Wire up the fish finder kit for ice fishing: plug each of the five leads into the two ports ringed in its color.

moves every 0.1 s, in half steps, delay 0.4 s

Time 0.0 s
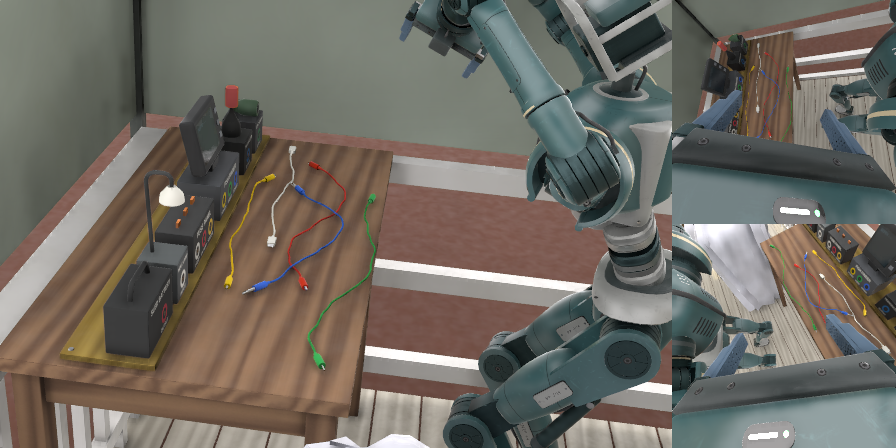C528 R572632742471567432407499538110e644643791 L546616625490567573589540476110e592630546

hold
B501502503
B505506512
B510512525
B514518537
B517523547
B520527556
B523531564
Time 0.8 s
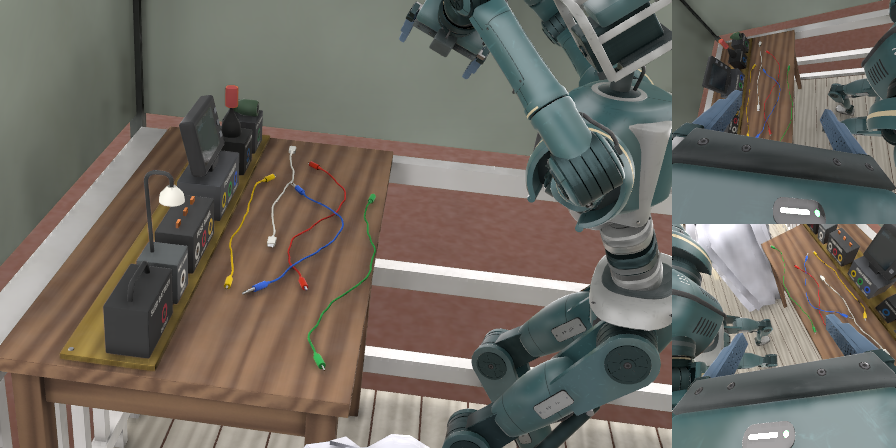C528 R566632738473567431406498534110e636643789 L545616620487567573589540479110e594630542

B525535569
B527537573
B527537575
B526536574
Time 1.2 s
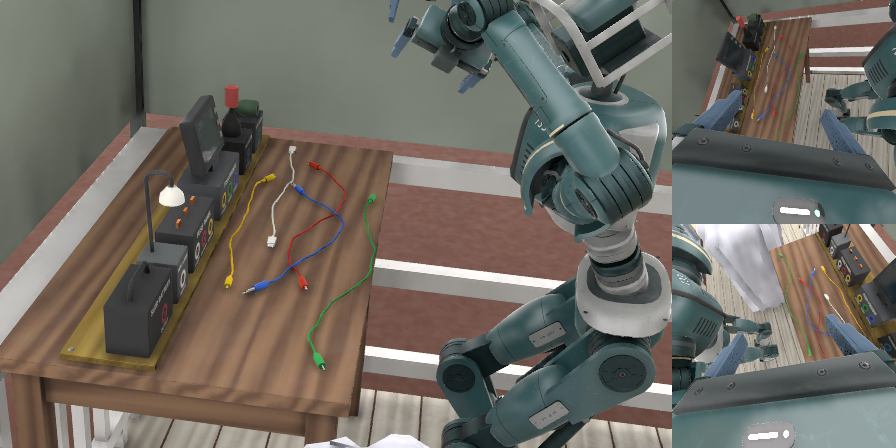C528 R542632716486567427402498518110e602643778 L541616596475567570592540494110e602630528

B525535571
B523533566
B521530560
B519525552
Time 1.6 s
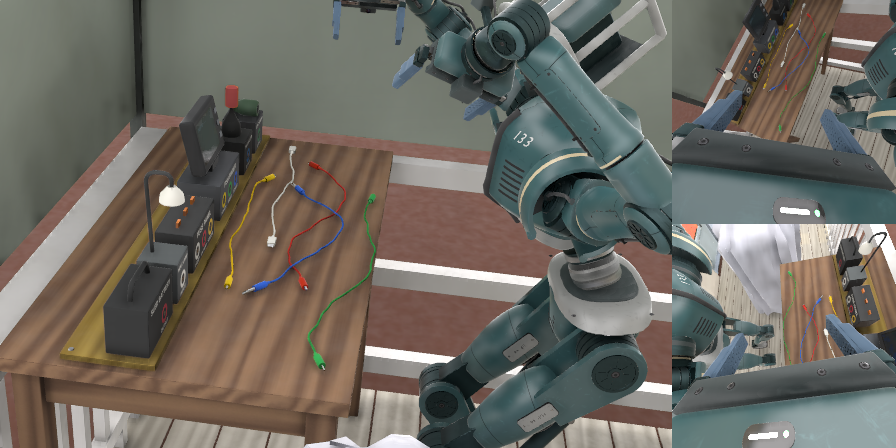C528 R515632679503567426400499495110e560643754 L541616562460567562590540515110e616630510

B516520542
B511514530
B506509518
hold
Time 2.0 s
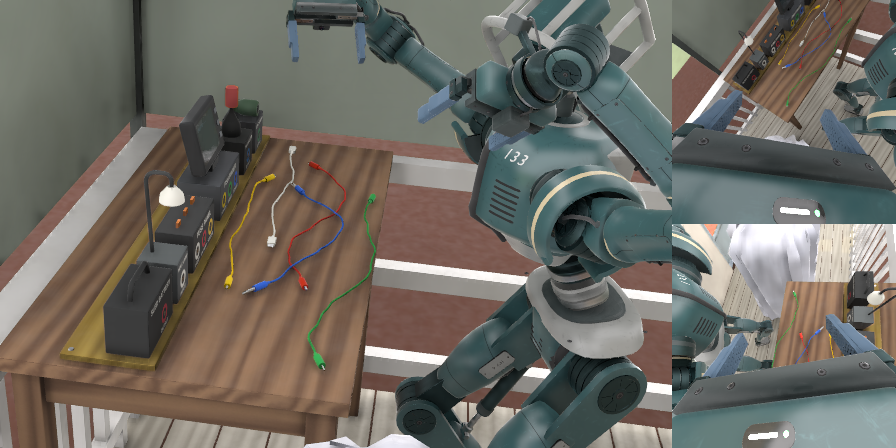C528 R500632645516567428403499477110e530643727 L548616535449567554586540532110e631630498

hold
hold
hold
hold
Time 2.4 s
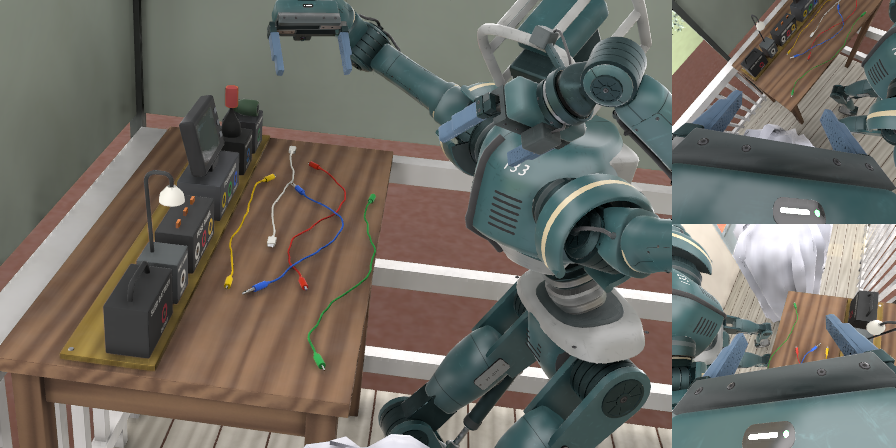C528 R496632633521567429404499471110e521643717 L551616526446567551584540537110e636630494

R504512515497502500460
R511526535494506499460
R515540557490510498460
R521552573489512496460
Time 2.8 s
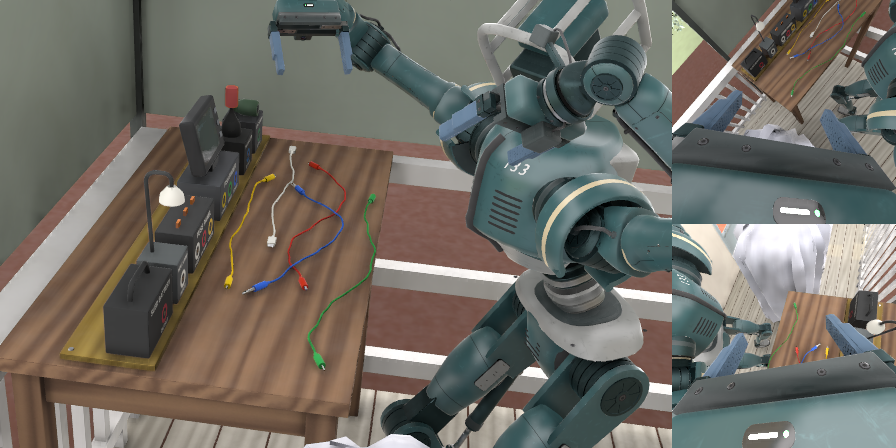C528 R497632634521567429404498471110e522643717 L551616527446567551584540537110e636630495

R521560583488516494460
R519562590486522496460
R516562595489528496460
R511558596493534495465
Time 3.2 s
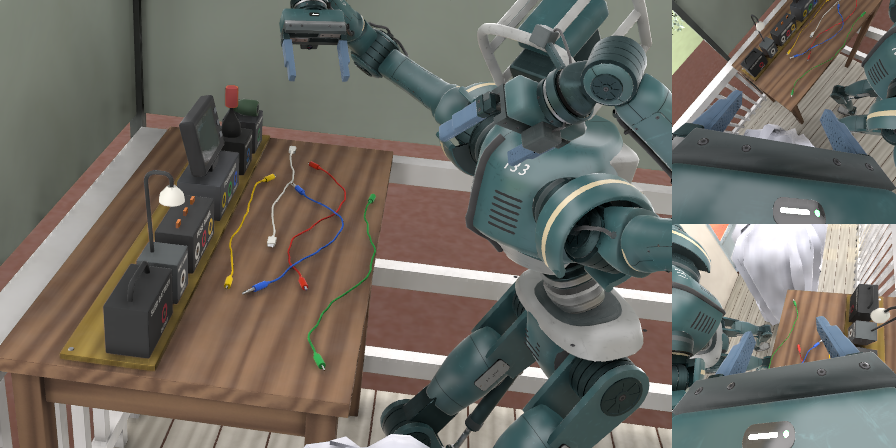C528 R500640645516562423402498478077e532652730 L551616527446567551584540537110e636630495

R501552597498542494500
R491546597501548492500e606526517
R485538592505552491500e584522509
R480528580508552491500
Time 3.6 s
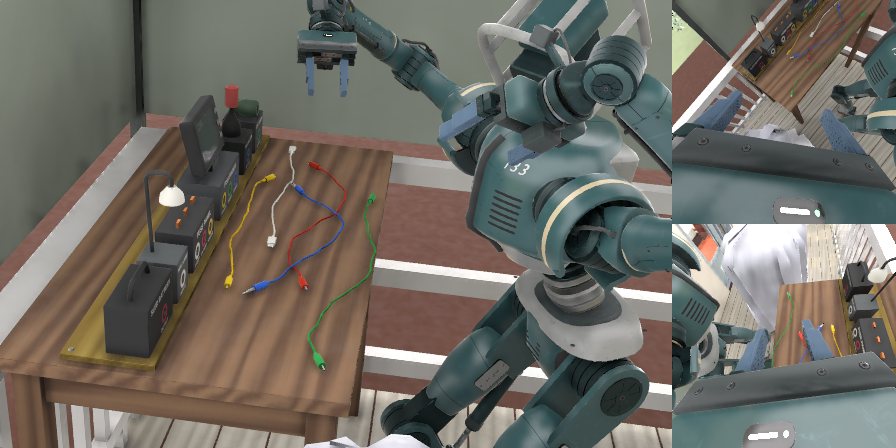C528 R503654666501555417400500499041e558662744 L551616527446567551584540537110e636630495

R477518570511552491500
R473512566511554491500
R474510563512554490500
R474508560514552491500
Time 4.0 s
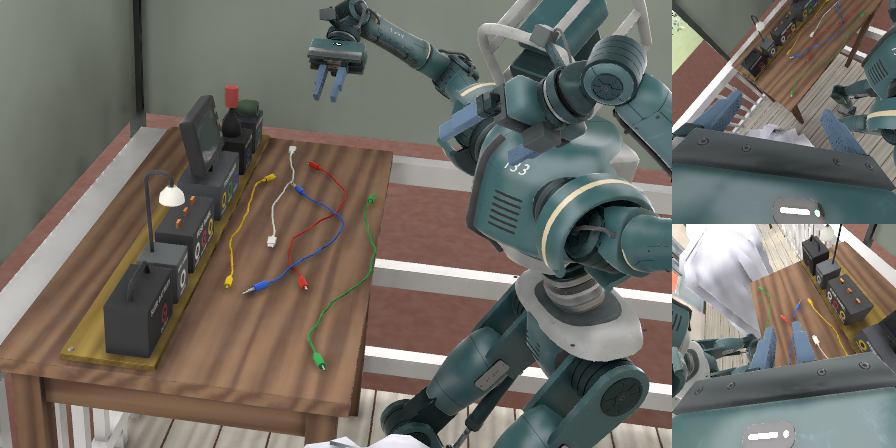C528 R501662686473558423407506537024e578667747 L551616527446567550584540537110e636630495

R474506560514552491500e510492500
R475506561512552490500
R477506560511550491500
R479506556512548493500
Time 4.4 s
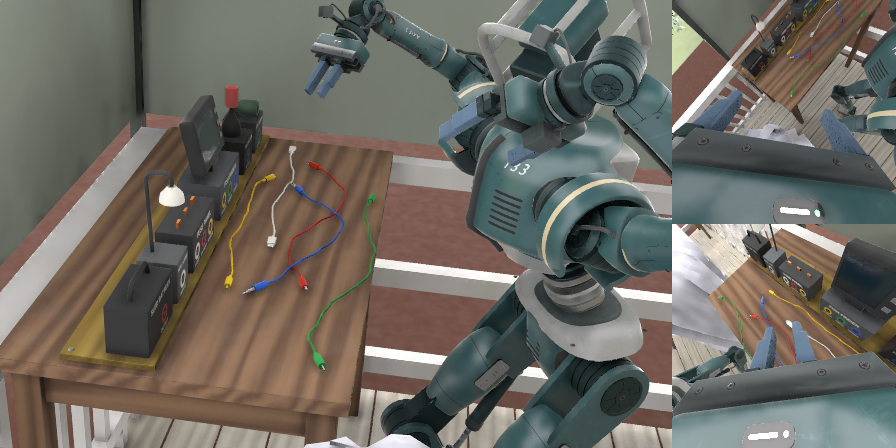C528 R495664700450567445430506571024e585665747 L551616527446567550584540537110e636630495

R486504543511538494500
R490504529506524495500
R494502515503512497500
hold
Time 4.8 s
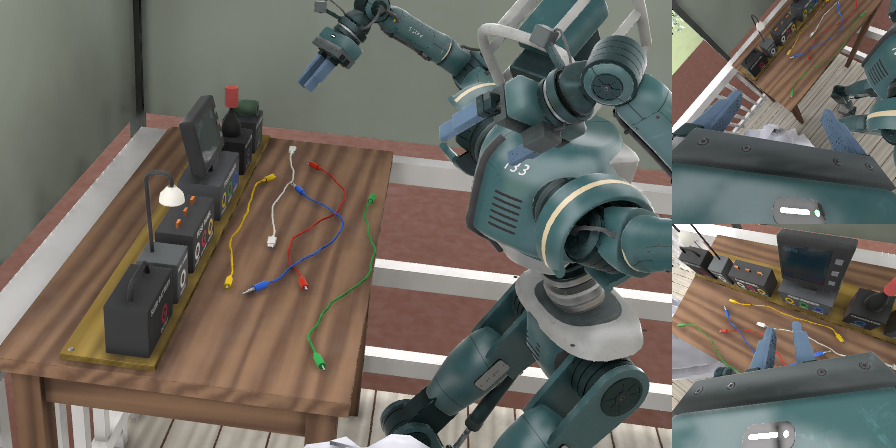C528 R490665713439575473462502593024e586662747 L551616527446567550584540537110e636630495

hold
hold
R500512482500490500497
R503524459500478500497
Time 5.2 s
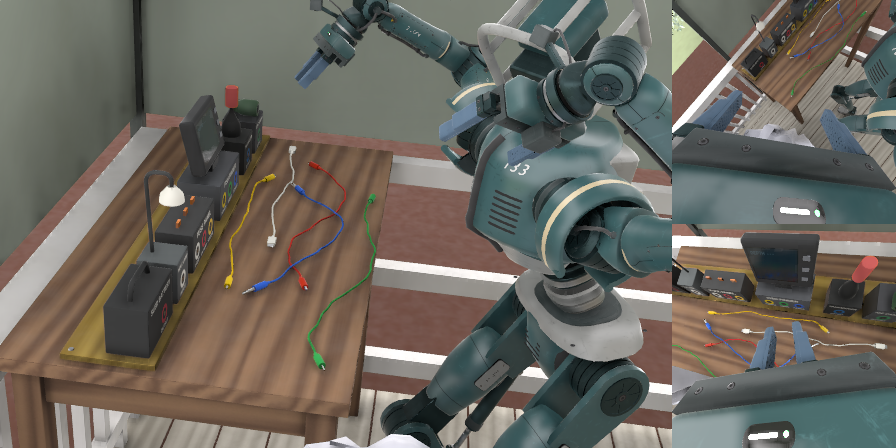C528 R489666717438577483473500596024e585661747 L551616527446567550584540537110e636630495

R504538435500464500500
R504550417500452500500e487514503
R505558405500446500500
R507560401500444500500
R509560400500442500500
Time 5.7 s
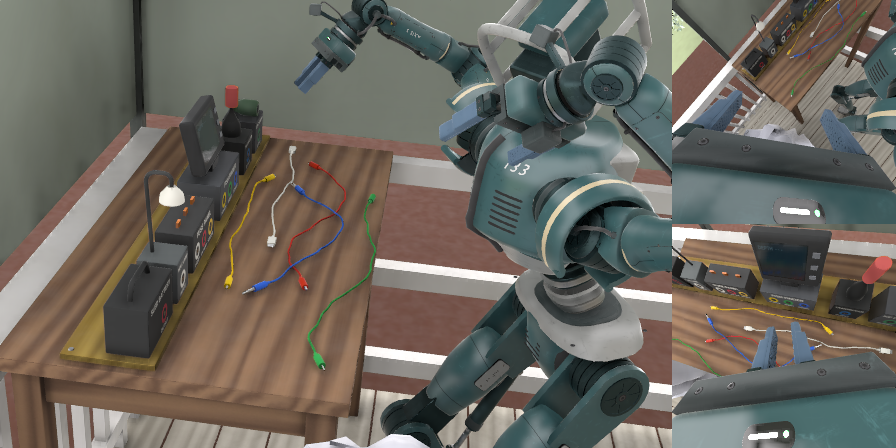C528 R489669711441577476463500593021e585661747 L551616527446567550584540537110e636630495

R506560400500442500500
R507562401500444500500
R509562403500444500500
R509560403500442500500
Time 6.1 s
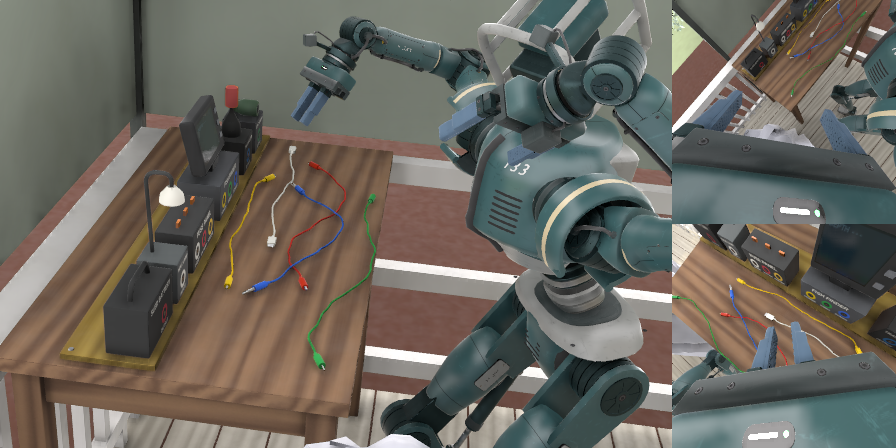C528 R490682690455577454428500570021e578663747 L551616527446567550584540537110e636630495

R509560403500442500500
R508560406500444500500
R508560406500444500500
R506564410500446500500
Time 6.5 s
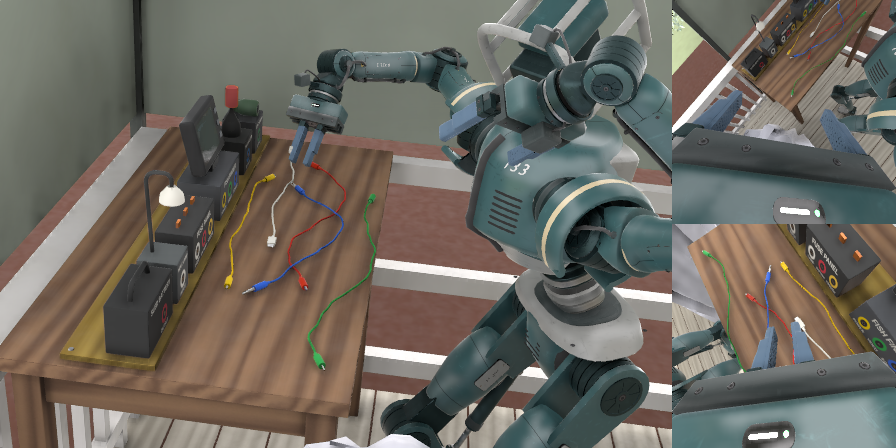C528 R492696668479577440406500533021e561663745 L551616527446567550584540537110e636630495

R507566420501454502500e412518445
R505560449501470502500
R501546479498486501500
R501528494
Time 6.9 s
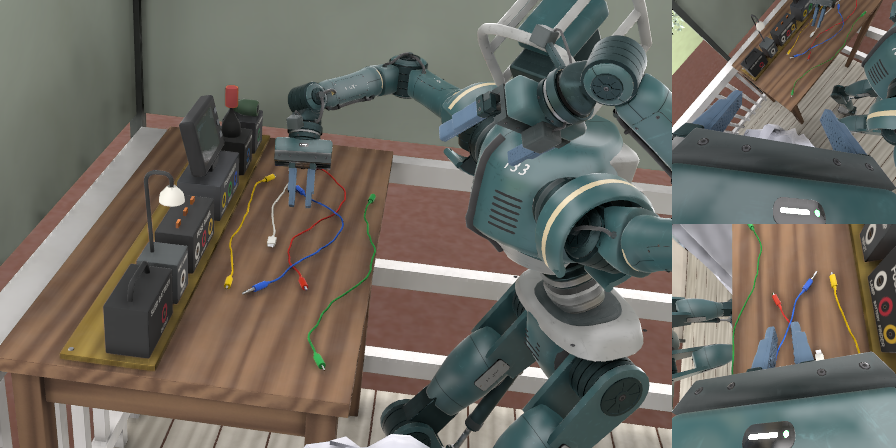C528 R494710647507577436401500489021e538667735 L551616527446567550584540537110e636630495

R500508497500500500500
R500500500
hold
hold
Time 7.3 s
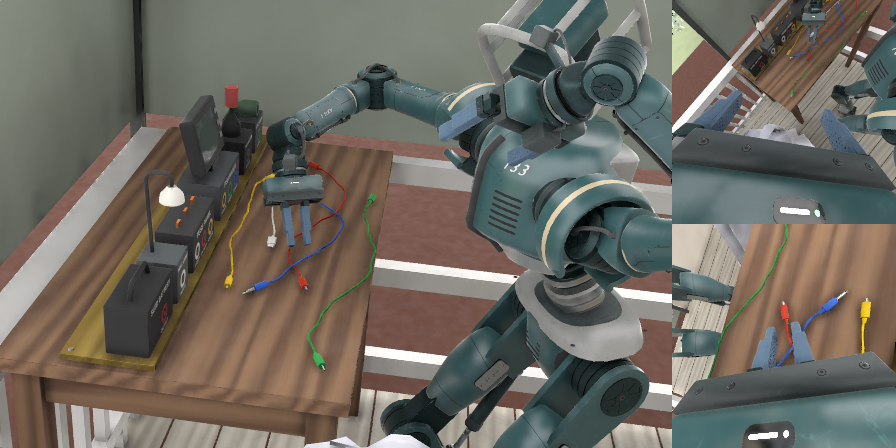C528 R495722637519576438405500470021e530670730 L551616527446567550584540537110e636630495

hold
hold
R498498501
hold
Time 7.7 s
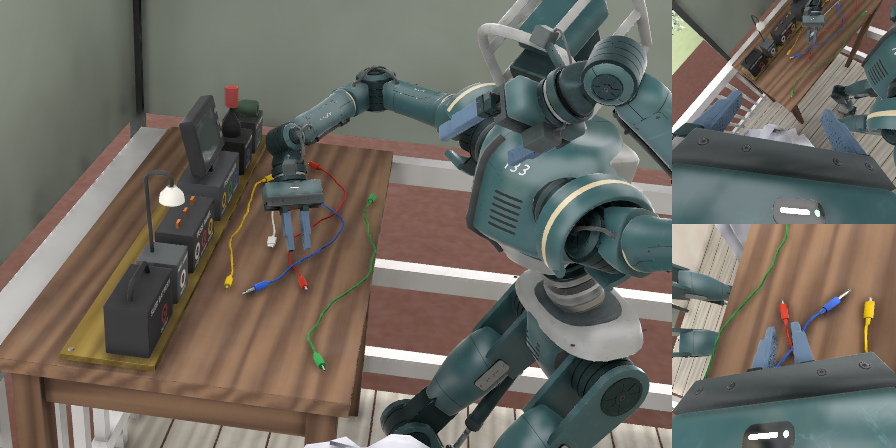C528 R495722637519577439405500470021e530670730 L551616527446567550584540537110e636630495

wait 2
R506506488500500500503
R510514471500502500500
R514526457
R515536452500504500500
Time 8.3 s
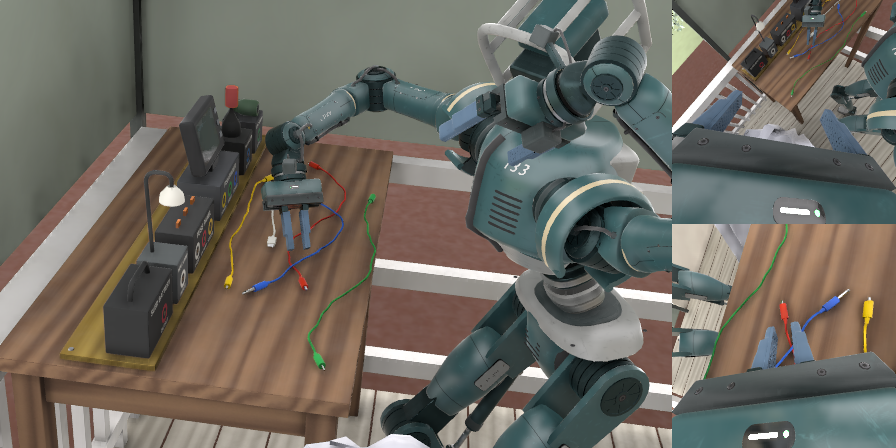C528 R495722637519577439405500470021e530670730 L551616527446567550584540537110e636630495

R511542463
R506542479
R502534493
R499524498
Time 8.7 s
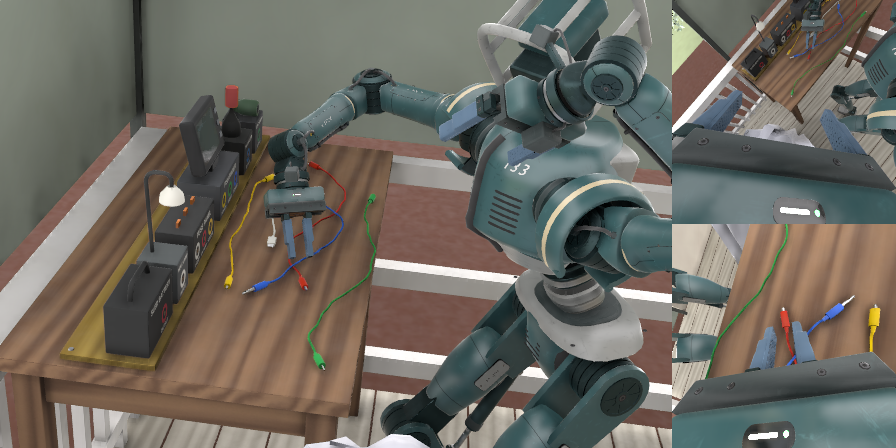C528 R497726631519577438404500471024e526672726 L551616527446567550584540537110e636630495

R498512501
hold
hold
R500502500501500502476
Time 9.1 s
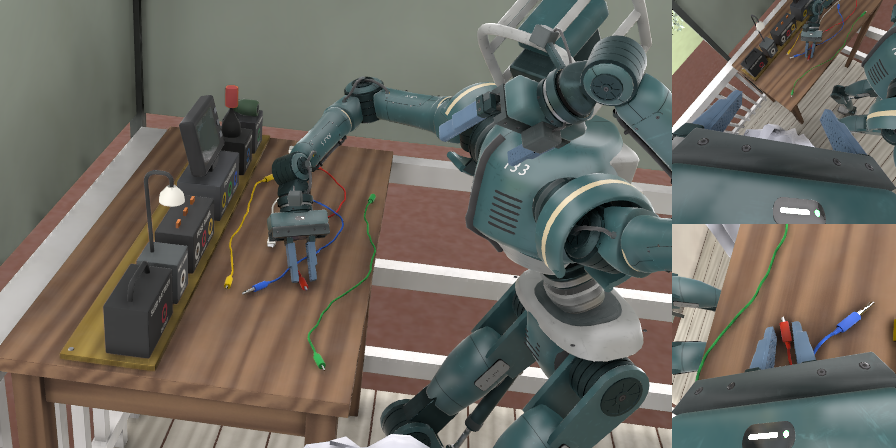C528 R498734626518577438404500472024e525675724 L551616527446567550584540537110e636630495

R500500500
R497498500
hold
hold
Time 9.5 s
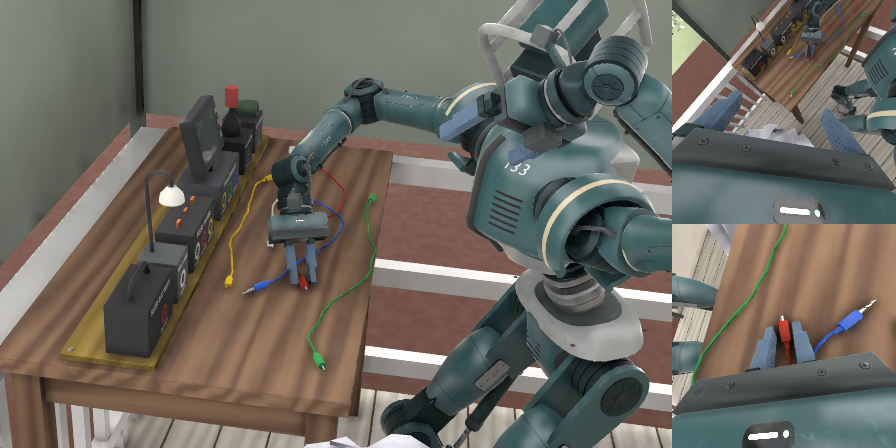C528 R498734626518577438404500472020e525675724 L551616527446567550584540537110e636630495

hold
hold
hold
R500480500
R498456494500504500500
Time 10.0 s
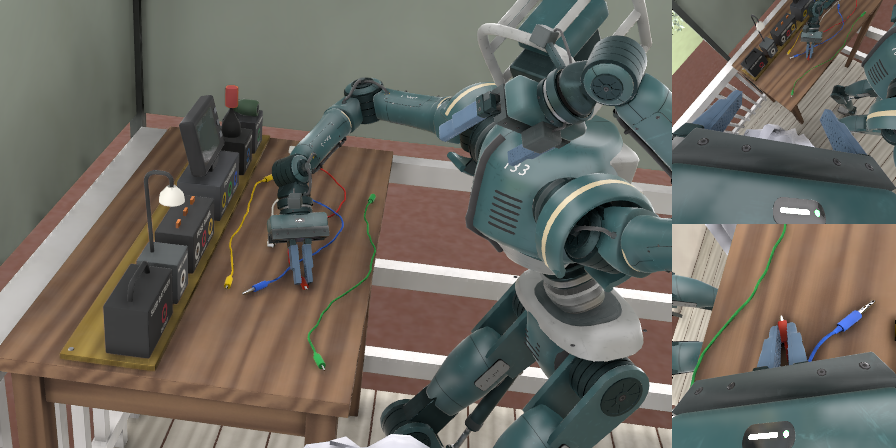C528 R498734626517577438404500472011e525675724 L551616527446567550584540537110e636630495

R487434475500516500500
R474422452499528498500
R460426429497542500500e465468467
R452438413498552501500e454464450
R448442408498556501500e448466434
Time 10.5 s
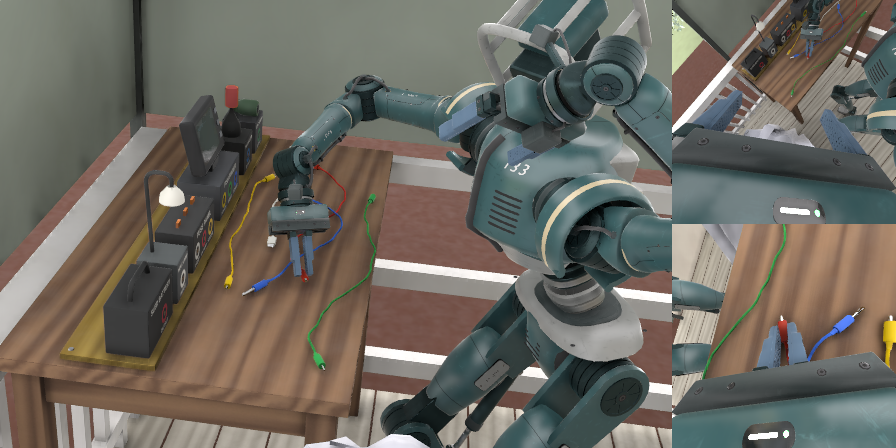C528 R497725624514577438402500478011e524673724 L551616527446567550584540537110e636630495

R447444406496556501500
R448446408496558501500
R447444409497558503500
R448444411497558503500
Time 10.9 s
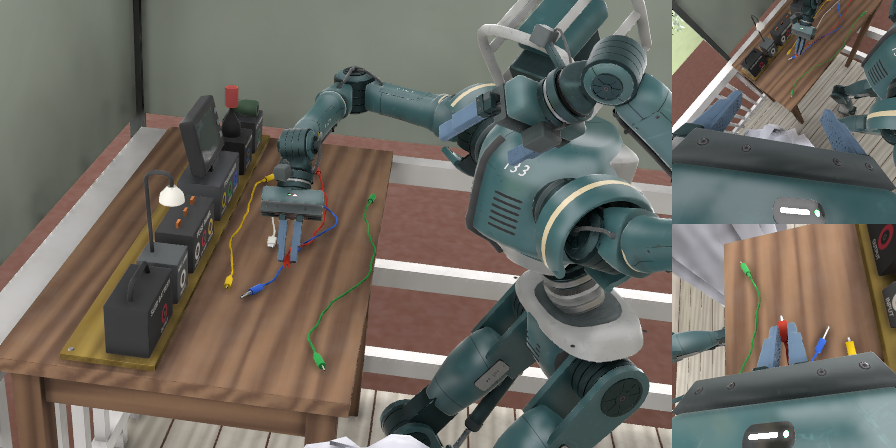C528 R487711606491576436401499513011e515665713 L551616527446567550584540537110e636630495

R448446414496558501500
R450448417496558501500
R454456424497558503500
R458478442498558501500
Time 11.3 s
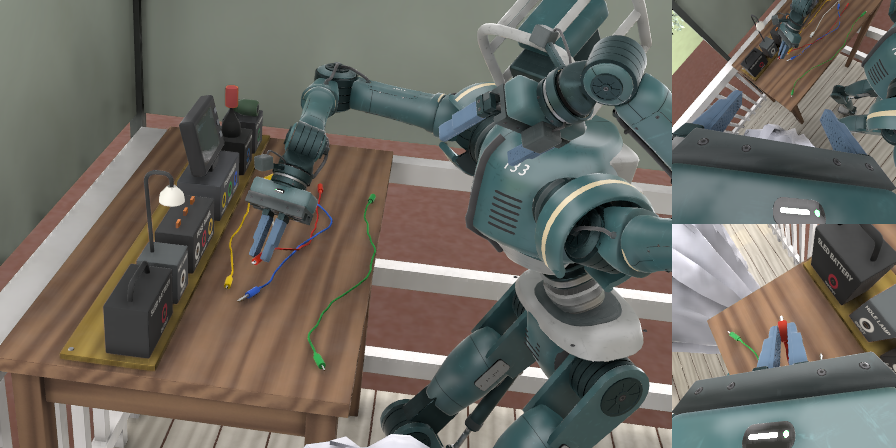C528 R475699586464575444415499553011e505658691 L551616527446567550584540537110e636630495

R463502463497556500500
R471532490499556498500
R479558512500556497500
R484584531501556494500e504530458
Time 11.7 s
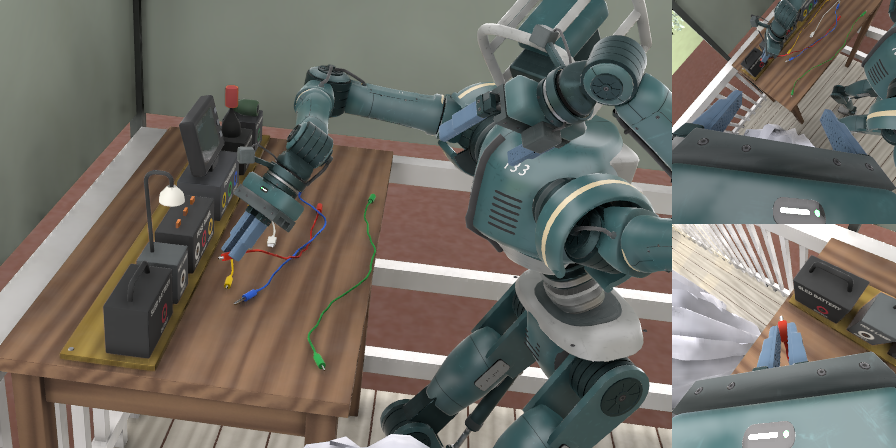C528 R465690570443574463446500584011e502652665 L551616527446567550584540537110e636630495

R484600544501554494500e503538469
R476604543500544497500
R465594533500532497500
R464570522500518497500
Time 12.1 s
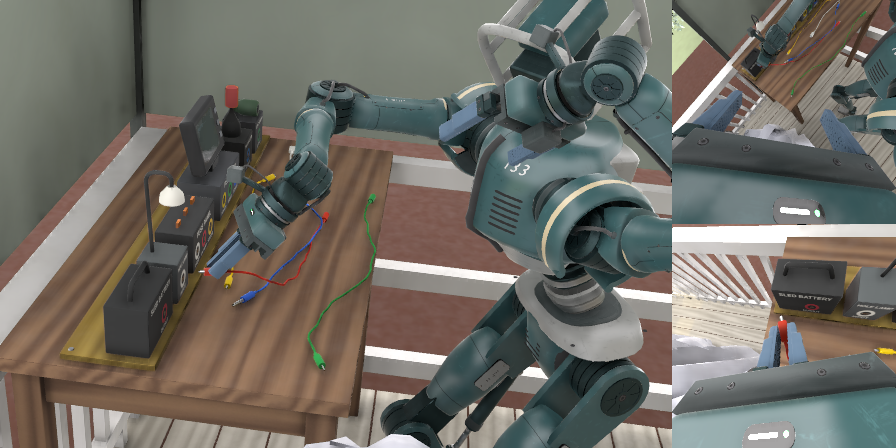C528 R460702571435575490485501599011e504656652 L551616527446567550584540537110e636630495

R469544510
R481520502500502500500
R493506501
R500500500
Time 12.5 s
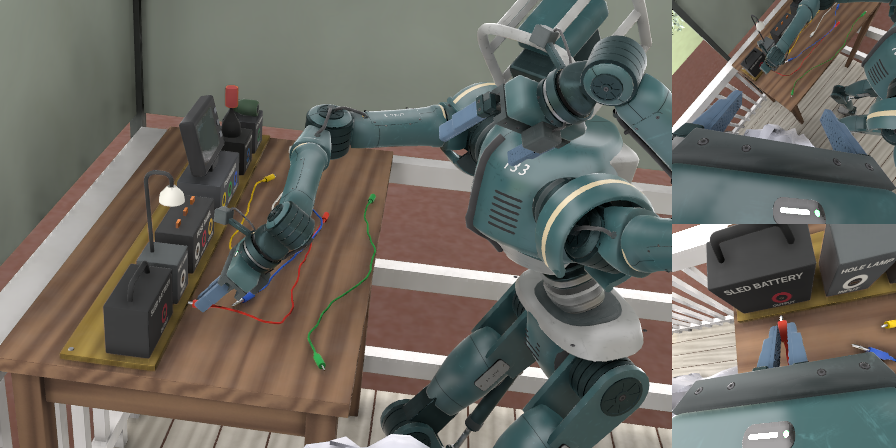C528 R454722579436577507511500599011e504666647 L551616527446567550584540537110e636630495

hold
R498498501
R490500500
R482502500
R477502501
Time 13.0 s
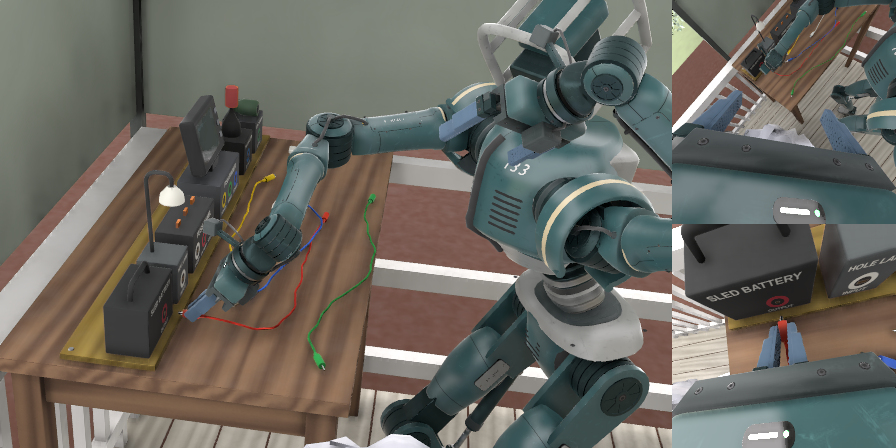C528 R451724579436577508512500599011e505667647 L551616527446567550584540537110e636630495

R474502500
R477500501
R481500502
R488498502
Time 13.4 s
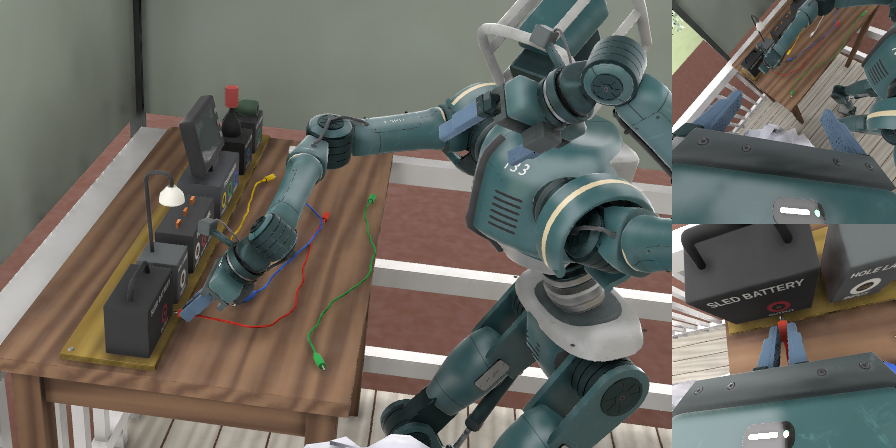C528 R448725579436577508512500599011e505668646 L551616527446567550584540537110e636630495

hold
hold
R493496501500498503500
hold
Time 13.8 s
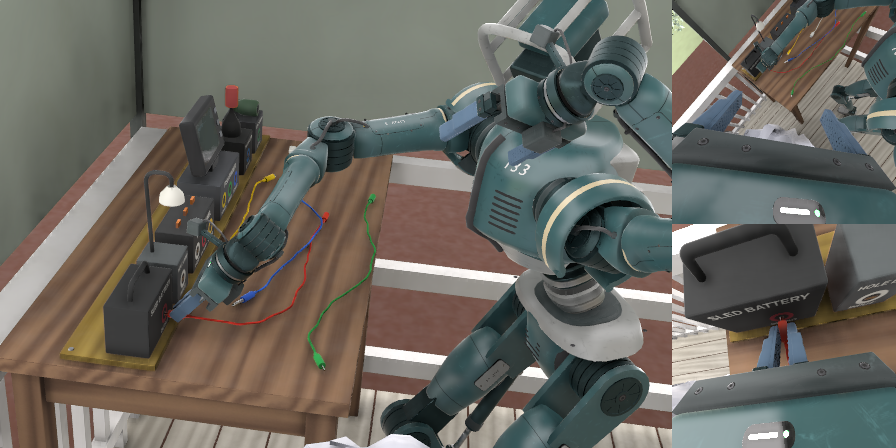C528 R445725579437577508512500599011e506669644 L551616527446567550584540537110e636630495

hold
R486498501
R477500503
R471502503
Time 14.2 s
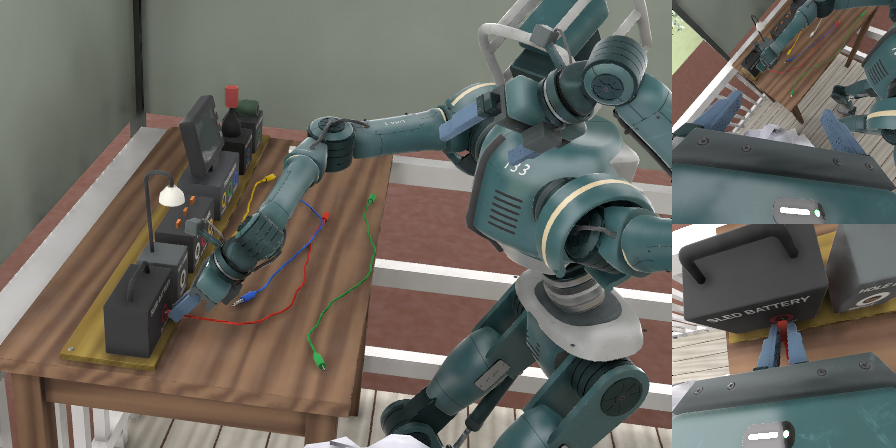C528 R444725580437577507511500599011e505669645 L551616527446567550584540537110e636630495

R467504504
hold
R470504504
R483502504
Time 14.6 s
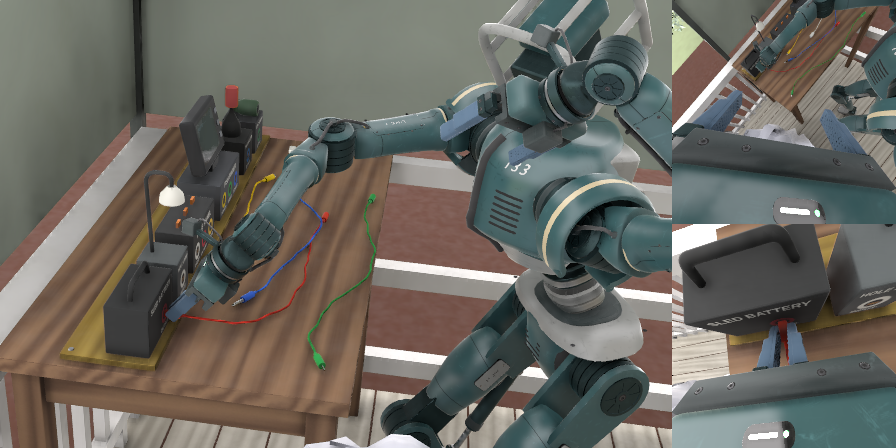C528 R443725580438578507511499599011e506669643 L552616527446567550584540537110e636630495

R496500501
R498498501498500504500
hold
hold
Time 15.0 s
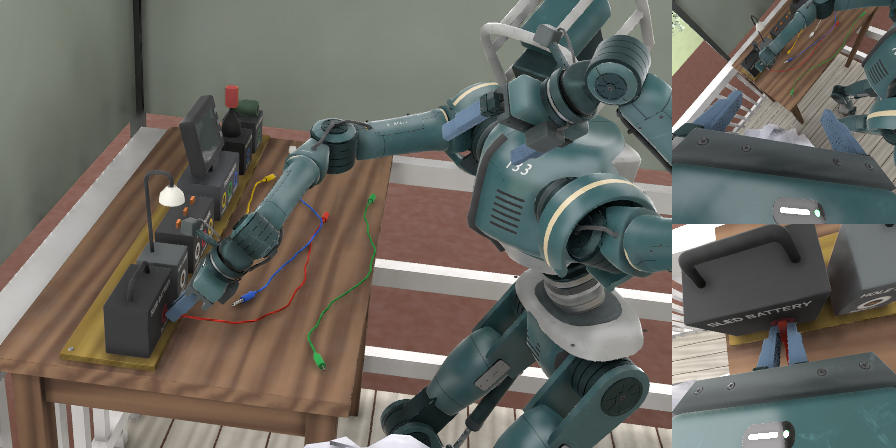C528 R443725580438578507511499599011e506669644 L551616527446567550584540537110e636630495

R497498500501500502512
R500498500
hold
hold
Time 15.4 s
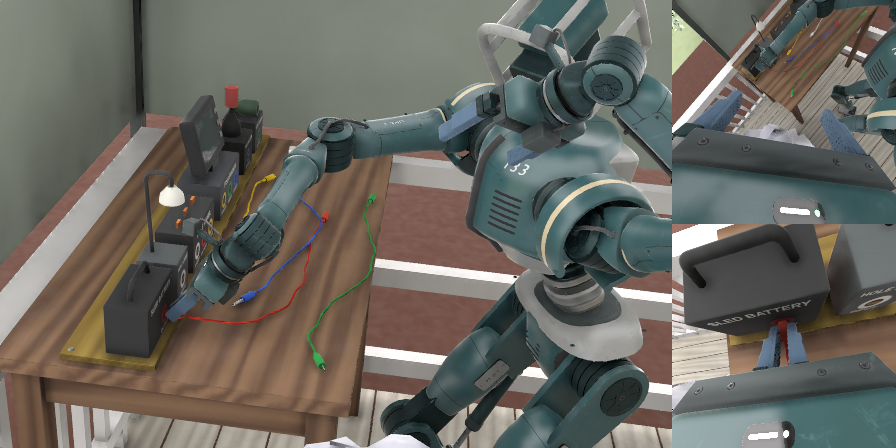C528 R443725580437577507511500599011e505669644 L551616527446567550584540537110e636630495

R500500500
hold
hold
hold
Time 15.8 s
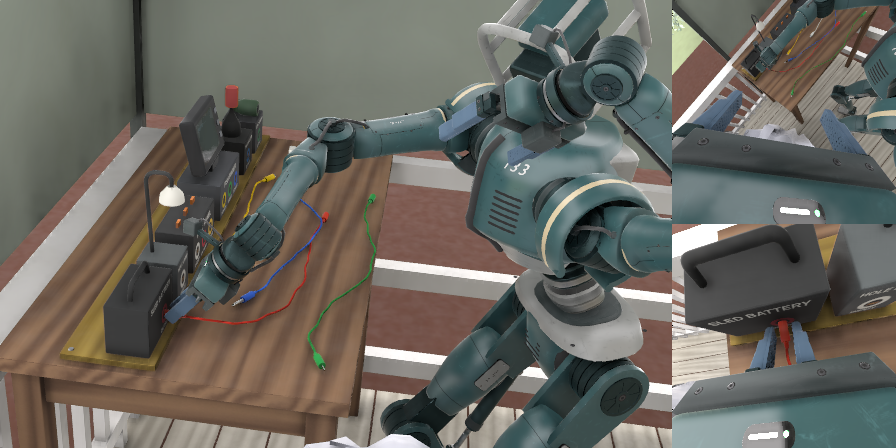C528 R443725580436577507511500599023e506669644 L551616527446567550584540537110e636630495

R510482500
R523462507499504498500
R542454536499516498500
R556460568499530498500
R559474594499542498500
R561490610500548497500
R561500616499550496500
